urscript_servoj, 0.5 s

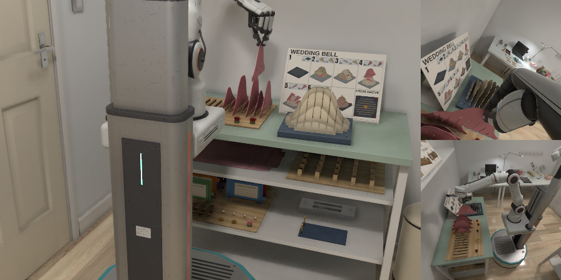R joints -3 18 91 -71 98 80, 617 -122 1082, 1 -7 -100, -11 -99 7, 0, tips 21 57 176, 24 75 178, 9 64 89, -14 60 79, -31 59 72. Torso joints 513. Base. Camera -1278 -541 1372, 89 29 -35, 32 -95 2
servoj([-0.0568, 0.3145, 1.5833, -1.2360, 1.7032, 1.4015])
rq_move(255)
set_thumb([0.021, 0.057, 0.176])
set_index([0.024, 0.075, 0.178])
set_middle([0.009, 0.064, 0.089])
set_ring([-0.014, 0.060, 0.079])
set_little([-0.031, 0.059, 0.072])
set_torso([0.513])
set_base([0.000, 0.000, 0.0000])

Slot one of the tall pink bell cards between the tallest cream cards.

servoj([0.1851, 0.2015, 1.7148, -1.2001, 1.4822, 1.3196])
set_thumb([0.022, 0.068, 0.172])
set_index([0.025, 0.063, 0.174])
set_middle([0.009, 0.064, 0.088])
set_ring([-0.014, 0.061, 0.079])
set_little([-0.030, 0.059, 0.073])
set_base([0.000, 0.000, -0.0003])
